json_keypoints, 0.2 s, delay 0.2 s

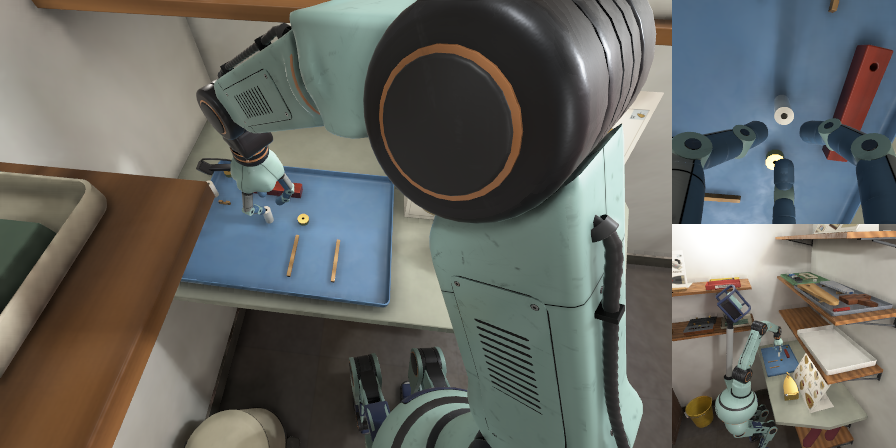R 428 307 88, 7 3 -100, 84 -54 5, 31, tips 0 -24 146, 20 12 147, -21 12 147. Base. Head -7 59. Camera 48 203 597, 51 -6 -86, -11 -99 0
{"arm": {"points": [419.5, 304.0, 207.7, 406.7, 321.2, 86.9, 449.8, 293.2, 89.3], "thumb": [0.0, -23.7, 146.3], "index": [20.2, 11.8, 146.7], "middle": [-20.8, 12.1, 146.7]}, "base": [0.0, 0.0, 0.000], "head": [-0.114, 1.029]}

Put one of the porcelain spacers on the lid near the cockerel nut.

{"arm": {"points": [429.8, 318.4, 196.6, 408.8, 333.3, 76.5, 453.0, 305.3, 76.7], "thumb": [0.0, -23.9, 146.4], "index": [20.4, 12.1, 146.8], "middle": [-20.4, 12.3, 146.9]}}
